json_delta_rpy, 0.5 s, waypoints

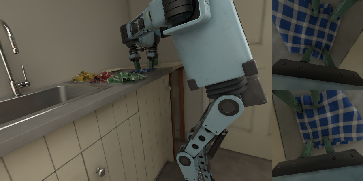R 506 -141 928, -17 -3 -99, -21 98 0, 38. L 403 -168 926, 18 4 -98, 22 -98 0, 37. Base. Camera -146 803 1064, 57 -77 -26, -82 -56 -12

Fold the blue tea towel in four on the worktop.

{"right": {"position": {"x": 0.6, "y": -0.6, "z": -2.6}, "rotation": {"roll": -0.3, "pitch": 0.0, "yaw": 0.0}, "grip": 0.24}, "left": {"position": {"x": 0.6, "y": -0.3, "z": -2.9}, "rotation": {"roll": -0.1, "pitch": 0.0, "yaw": -0.5}, "grip": 0.24}, "base": {"forward": 0.2, "left": 0.1, "turn_left": 0.0}}
